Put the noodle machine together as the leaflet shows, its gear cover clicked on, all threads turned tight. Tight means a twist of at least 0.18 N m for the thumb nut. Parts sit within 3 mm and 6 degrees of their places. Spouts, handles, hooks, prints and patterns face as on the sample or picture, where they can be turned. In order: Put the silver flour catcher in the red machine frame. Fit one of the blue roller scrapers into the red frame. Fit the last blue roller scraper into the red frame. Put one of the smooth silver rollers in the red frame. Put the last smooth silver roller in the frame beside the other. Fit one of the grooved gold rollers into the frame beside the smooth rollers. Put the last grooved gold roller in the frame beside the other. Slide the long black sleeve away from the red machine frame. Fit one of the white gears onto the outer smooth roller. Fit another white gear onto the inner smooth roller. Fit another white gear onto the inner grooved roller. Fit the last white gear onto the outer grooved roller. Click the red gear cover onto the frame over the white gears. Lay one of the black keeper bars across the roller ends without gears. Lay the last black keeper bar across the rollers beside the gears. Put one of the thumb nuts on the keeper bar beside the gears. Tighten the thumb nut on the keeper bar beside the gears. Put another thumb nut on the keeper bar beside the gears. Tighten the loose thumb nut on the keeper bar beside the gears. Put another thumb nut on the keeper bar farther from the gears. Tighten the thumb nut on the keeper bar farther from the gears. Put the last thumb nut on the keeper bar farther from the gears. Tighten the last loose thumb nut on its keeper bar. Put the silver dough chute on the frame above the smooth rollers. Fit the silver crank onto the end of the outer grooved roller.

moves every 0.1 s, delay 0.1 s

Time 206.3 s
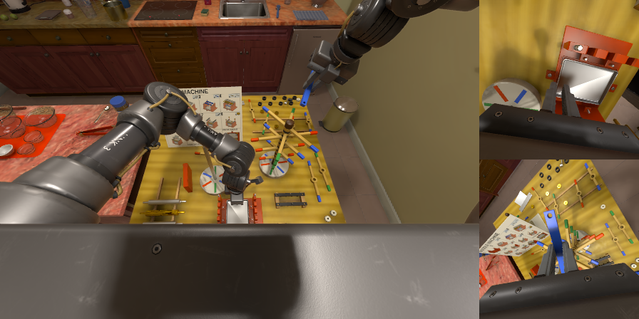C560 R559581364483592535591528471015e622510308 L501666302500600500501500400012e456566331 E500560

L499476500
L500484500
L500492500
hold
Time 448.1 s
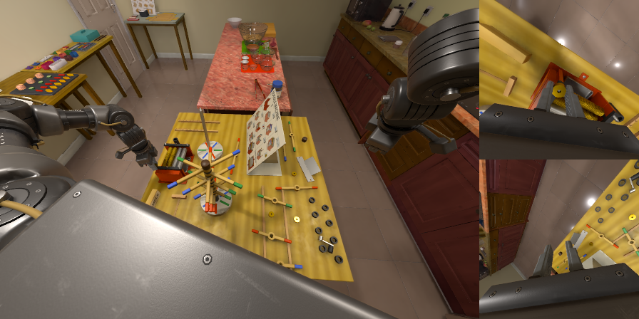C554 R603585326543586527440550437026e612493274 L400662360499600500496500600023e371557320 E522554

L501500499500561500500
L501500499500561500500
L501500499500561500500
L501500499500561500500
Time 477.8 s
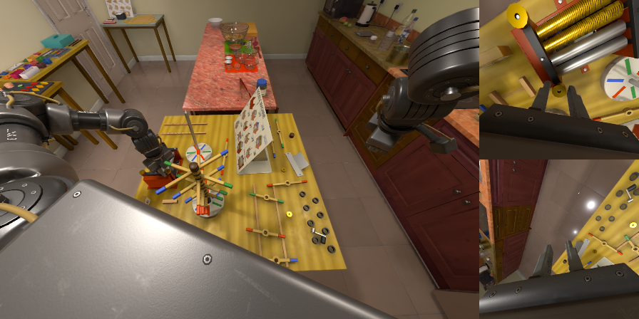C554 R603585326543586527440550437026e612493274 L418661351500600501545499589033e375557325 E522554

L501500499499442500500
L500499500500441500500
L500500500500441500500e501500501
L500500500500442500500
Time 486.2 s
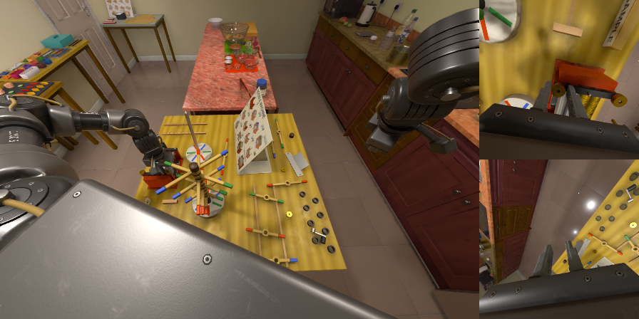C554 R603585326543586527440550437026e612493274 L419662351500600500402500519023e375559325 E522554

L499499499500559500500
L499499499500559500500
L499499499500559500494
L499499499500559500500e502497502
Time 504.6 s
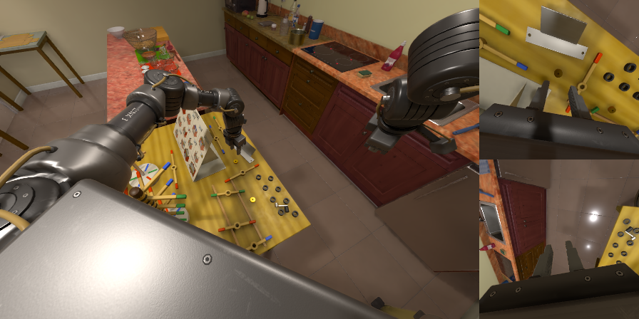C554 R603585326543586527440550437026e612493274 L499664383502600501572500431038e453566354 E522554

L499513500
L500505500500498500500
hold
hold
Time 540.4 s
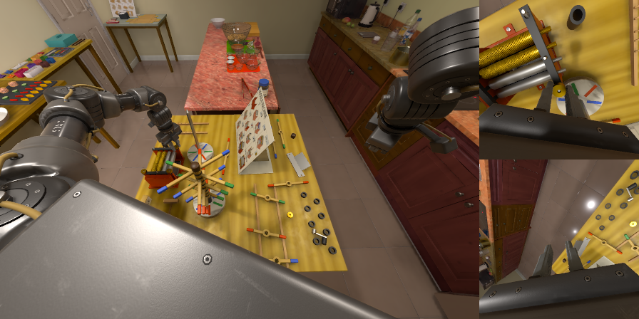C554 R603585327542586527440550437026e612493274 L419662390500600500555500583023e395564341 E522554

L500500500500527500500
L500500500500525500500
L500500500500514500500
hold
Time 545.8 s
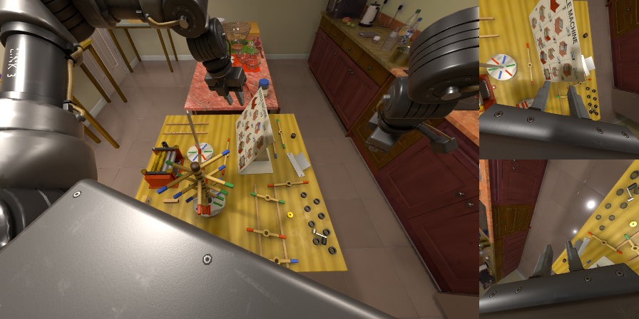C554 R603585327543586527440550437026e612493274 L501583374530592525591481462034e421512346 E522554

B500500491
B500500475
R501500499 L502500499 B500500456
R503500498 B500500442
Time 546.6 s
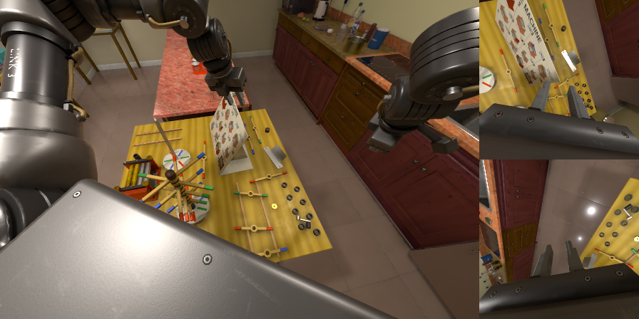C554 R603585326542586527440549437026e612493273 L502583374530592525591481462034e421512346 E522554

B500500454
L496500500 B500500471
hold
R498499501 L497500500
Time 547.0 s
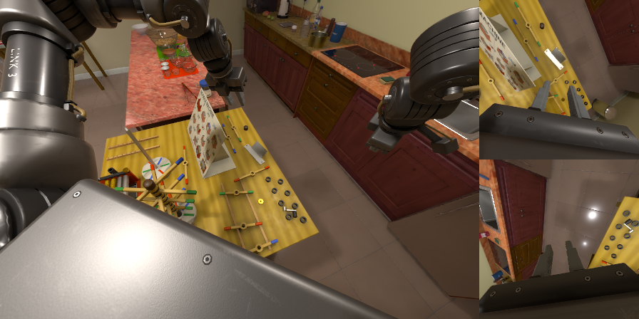C554 R603585326542586528440549437026e612493274 L502583374529592525591481462034e421512347 E522554

hold
hold
hold
hold
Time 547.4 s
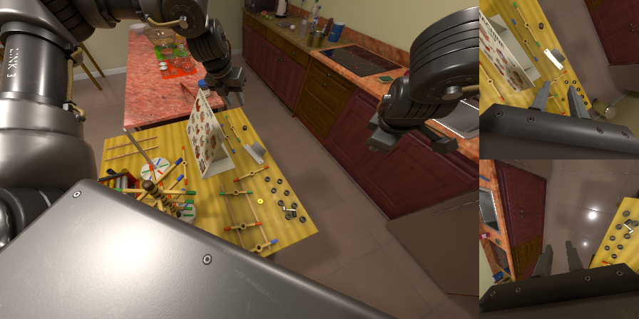C554 R603584326543586527440550437026e612493273 L502583374530592525591481462034e422512346 E522554

L505509493498495500504
L508520487495490500500
L511532479492485499500
L513538475491481499500
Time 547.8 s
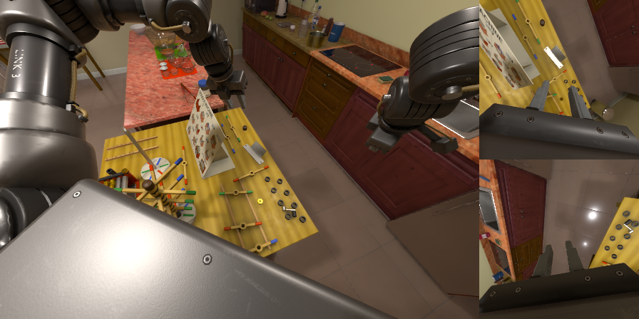C554 R603584327543586527440550437026e612493274 L503587371528593524593480471038e425515349 E522554

L516543471490478500500
L517546469490477500500
L518547468490476500500e536523511
L517547468491476500500e537524509
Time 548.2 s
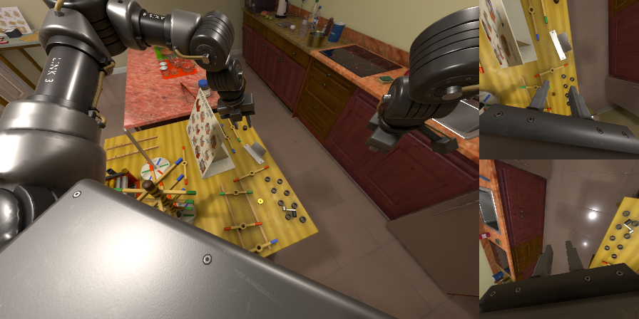C554 R603584326543586527440550437026e612493274 L509604360522596519597477501038e437523353 E522554

L517546469491476501500e540525507
L516547468491476501500e539531506
L516546469491475502500e541531503
L517547469492475502500
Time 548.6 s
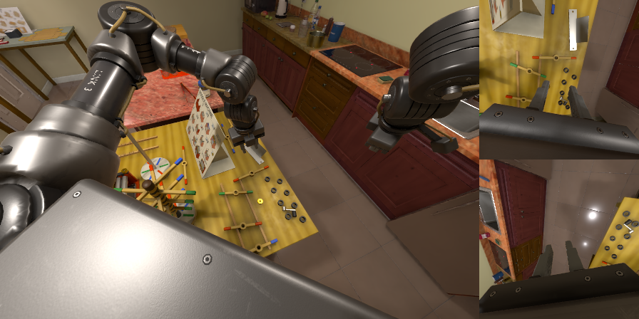C554 R603584326543586527440550437026e612493274 L515622348516598513592481535038e453534355 E522554

L517546469493475502500
L517547469493475502500
L516547470493475503500
L515548471494475503500
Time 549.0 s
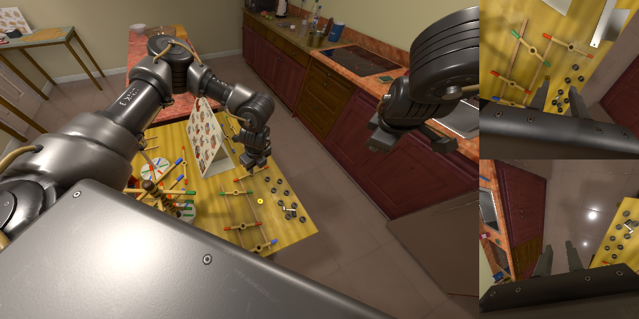C554 R603584326542586527440550437026e612493274 L522641336509599508575488565038e468549354 E522554

L513545475495477503500
L511543477496479503500
L509537483496482503500e519530489
L506533487497485502500
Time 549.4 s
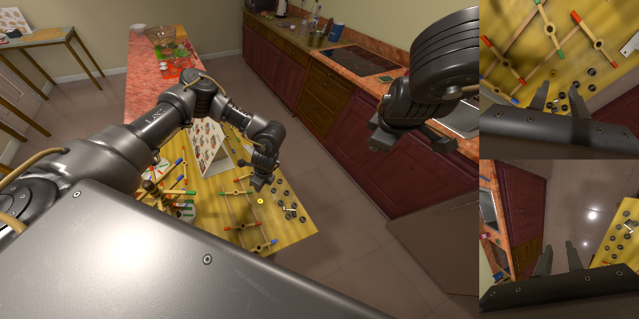C554 R603584326542586527440550437026e612493274 L527658326503600503553496585038e478564349 E522554

L503527493498488502500
L501521496499492501500
L500512499
L500505499500499500500
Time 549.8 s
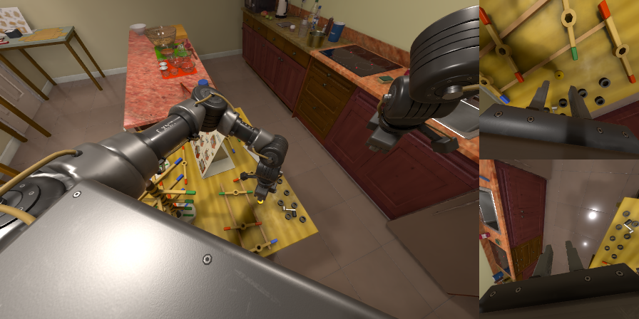C554 R603584326542586527440550437026e612493274 L528668323500600500539500592038e480571347 E522554

hold
hold
hold
L500512500
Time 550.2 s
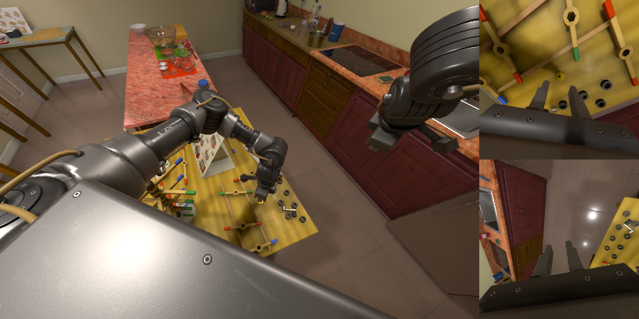C554 R603584326542586527440550437026e612493274 L528668323500600500539500592038e480571347 E522554

L500525501500501500500
L500535500
L500534501500502500500
L500530500
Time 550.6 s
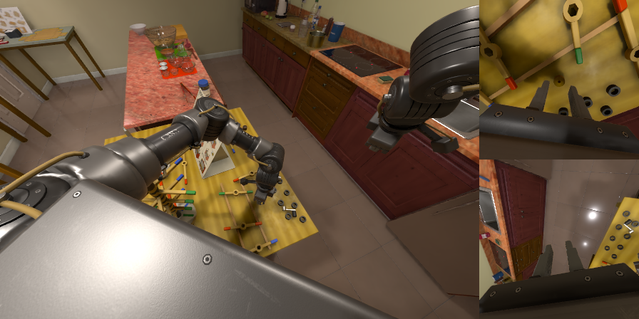C554 R603584326542586527440550437026e612493273 L528678323500600500540500592038e481576345 E522554

L500523501
L500513500500501499500
L500505500
hold
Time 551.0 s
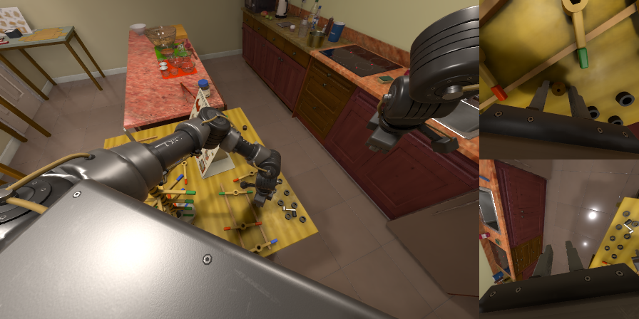C554 R603584326542586527440550437026e612493274 L528686324500600500542500591038e481583342 E522554

hold
hold
L500500500500500500462
hold
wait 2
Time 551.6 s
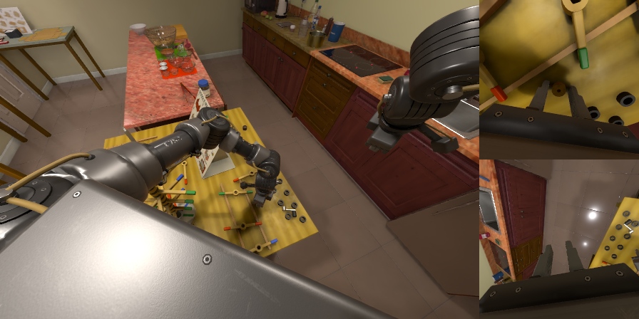C554 R603584326542586527440550437026e612493274 L528686323500600500542500591027e480583342 E522554

hold
hold
L500493500e502492502
L500481500500499500500
L499467503501496499500
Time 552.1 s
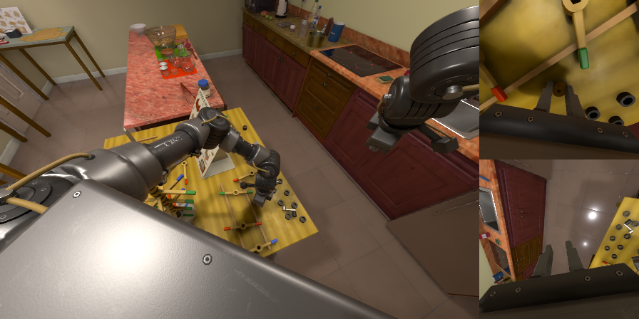C554 R603584326542586527440550437026e612493274 L528685323500600500542500591024e481581343 E522554

L495457508502492498500
L492449515503488496500
L489447521503486495500e476464518
L487447524503485495500
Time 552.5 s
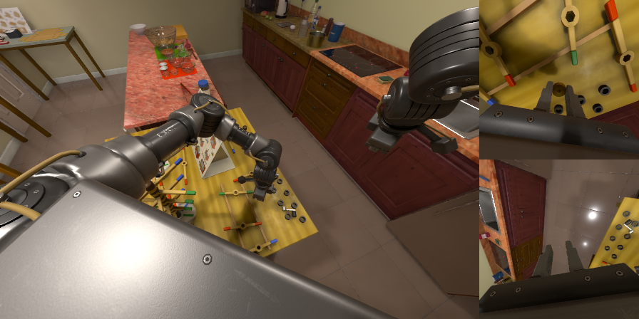C554 R603585326542586527440549437026e612493274 L526668327504600503531496595024e473569349 E522554

L486448526502485495500
L485448527502485495500
L485449528502485495500
L484449528503485494500e468456508
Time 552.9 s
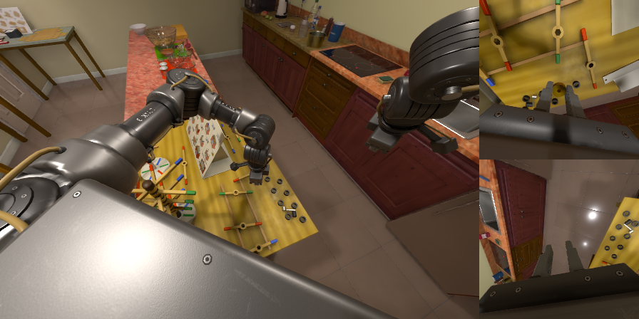C554 R603585326542586527440549437026e612493274 L521648337510599508511491599024e461555355 E522554

L484450528502485494500e467451505
L485449528502486494500e466453502
L485449529501486494500e465462499
L485450529501486493500
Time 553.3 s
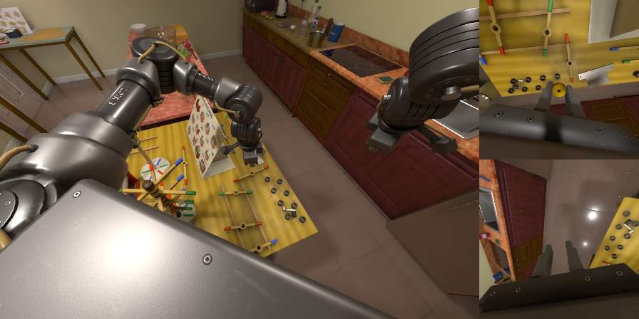C554 R603585326542586527440550437026e612493274 L515628348516598513490488599024e448538356 E522554

L484449529501485493500
L484449529501485493500
L485449528501486493500
L485451527501487493500e469474490
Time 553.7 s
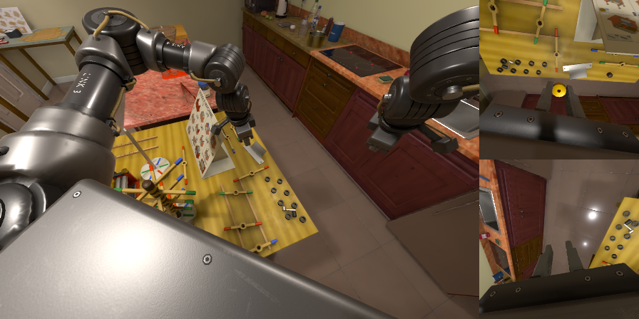C554 R603584326542586527440550437026e612493273 L510611358522596518473489595024e437530354 E522554

L486453526501487493500e473468487
L488459523500488494500e477470487
L490464520500490495500
L492471516500492495500
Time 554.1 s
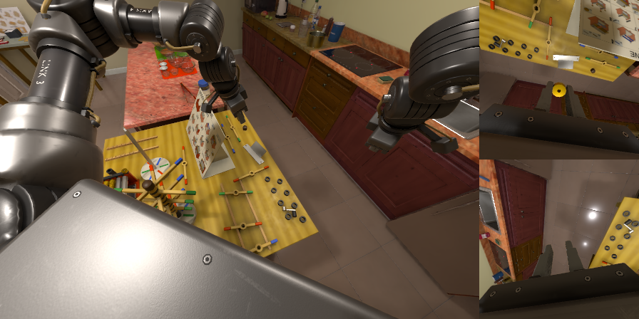C554 R603584326542586527440550437026e612493274 L504591369527593523454492588024e425517349 E522554

L493476514500494496500
L495485509500496497500
L497492505
hold
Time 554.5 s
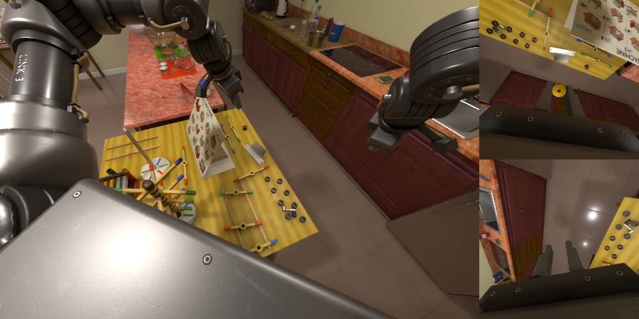C554 R603584326543586527440550437026e612493274 L502583374530592525447495585024e421516348 E522554

hold
L501500499
B500500501
B500500509
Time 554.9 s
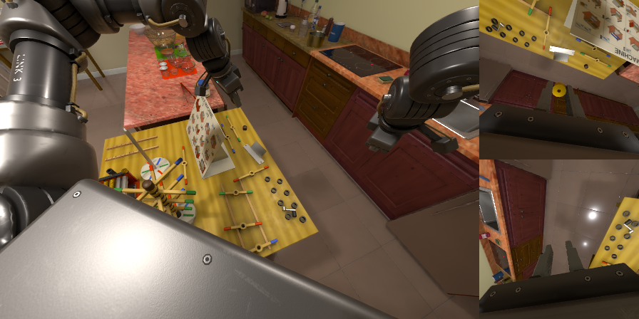C554 R603584326542586527440550437026e612493274 L501583374530592525447494585024e421516348 E522554

B500500524
R498500501 L498500500 B500500543
B500500558
R495499502 L495500501 B500500567
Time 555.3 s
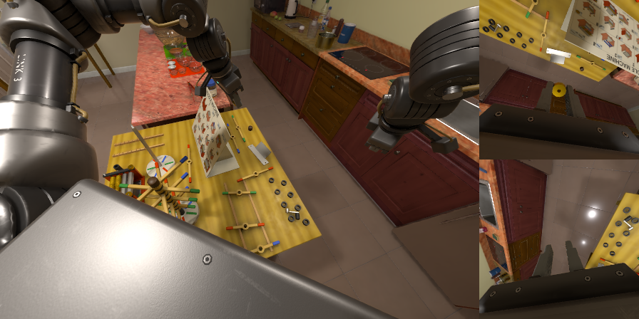C554 R603585327542586528440549437026e609493277 L501583374530592525447494585024e417516346 E522554

L496500501 B500500571
B500500570
B500500563
B500500552
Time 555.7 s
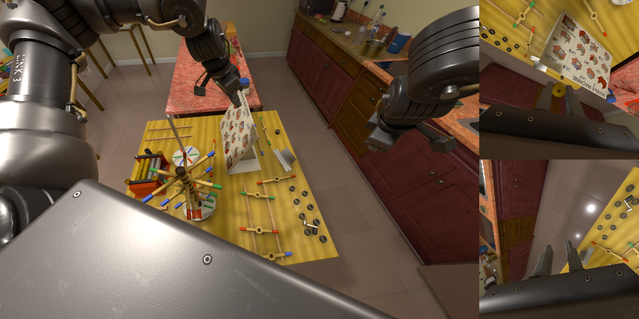C554 R603584327543586527440550437026e611493276 L501583374531592525447495585024e418516345 E522554

B500500537
R502500499 L502500499 B500500518
hold
R503500498 L504500499
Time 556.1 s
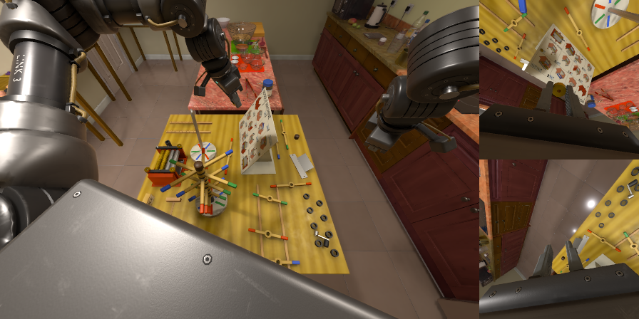C554 R603584327543586527440550437026e612493274 L501583374531592525447495585024e421516347 E522554

hold
hold
hold
hold
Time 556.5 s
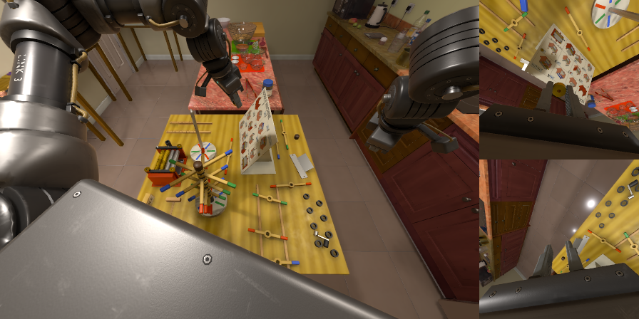C554 R603584326542586527440549437026e611493274 L502583374530592525447494585024e420516348 E522554

hold
hold
hold
L491505501498496500500
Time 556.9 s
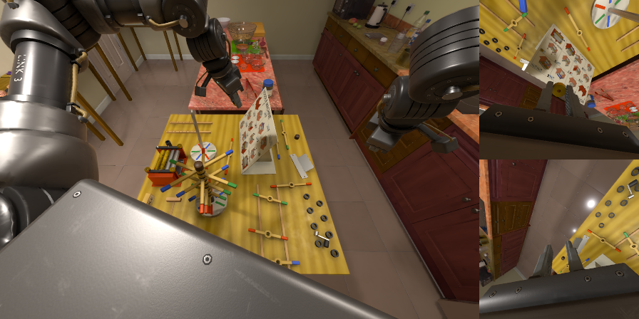C554 R603584326543586527440550437026e612493273 L502583374530592525447495585024e421516348 E522554

L479512503496492500500
L465520505494487499500
L458523507493485499500
L453526508492482499500
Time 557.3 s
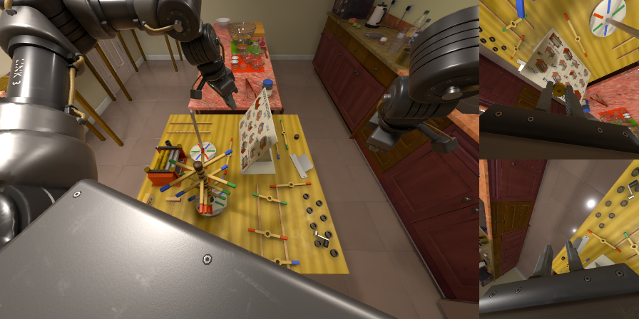C554 R603584326542586527440549437026e612493274 L493588376528593523437499578024e412521347 E522554

L452528507492482499500
L452528507492481500500e469517490
L452528507492481500500e472515489
L452527507493480500500
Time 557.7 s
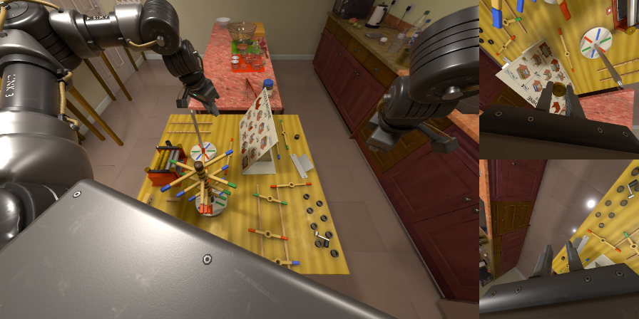C554 R603584326542586527440550437026e612493274 L475599379524595519420508560024e401528343 E522554

L451528507493481500500
L451528508493481501500
L451528508493481501500
L452528508494480501500
